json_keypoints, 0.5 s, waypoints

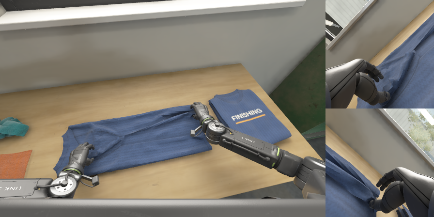R 525 -160 837, 50 10 -86, 85 16 51, 33, tips 13 17 105, 18 63 106, 4 62 106, -12 65 103, -25 64 93. L 304 303 846, 34 6 -94, -92 -17 -35, 33, tips 13 -17 105, 18 -61 106, 3 -63 106, -12 -66 104, -25 -65 93. Base. Head 0 54. Camera 125 1 1430, 58 0 -81, 0 -100 0
{"right": {"points": [464.8, -171.9, 940.5, 502.4, -164.3, 823.8, 547.1, -155.7, 850.7], "thumb": [12.8, 17.1, 105.1], "index": [17.7, 63.1, 105.9], "middle": [3.9, 62.1, 105.9], "ring": [-12.1, 65.2, 103.3], "little": [-25.2, 63.9, 93.3]}, "left": {"points": [262.8, 295.2, 958.6, 279.3, 298.4, 836.8, 327.9, 307.5, 855.1], "thumb": [12.6, -16.7, 104.9], "index": [17.8, -61.0, 106.0], "middle": [3.1, -62.9, 106.2], "ring": [-11.7, -66.1, 103.7], "little": [-25.0, -64.7, 93.0]}, "base": [0.0, 0.0, 0.000], "head": [0.001, 0.950]}

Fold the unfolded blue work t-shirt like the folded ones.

{"right": {"points": [477.6, -168.1, 950.1, 494.8, -164.7, 826.7, 554.9, -153.1, 853.6], "thumb": [12.7, 9.7, 104.7], "index": [17.7, 69.3, 104.8], "middle": [3.4, 68.6, 104.9], "ring": [-10.1, 69.2, 102.3], "little": [-23.2, 70.9, 91.3]}, "left": {"points": [273.5, 296.5, 963.3, 272.4, 296.2, 838.7, 336.1, 308.3, 856.3], "thumb": [12.6, -9.7, 103.9], "index": [17.8, -69.6, 105.3], "middle": [3.3, -68.5, 104.9], "ring": [-10.6, -69.1, 101.7], "little": [-23.0, -70.7, 92.1]}}
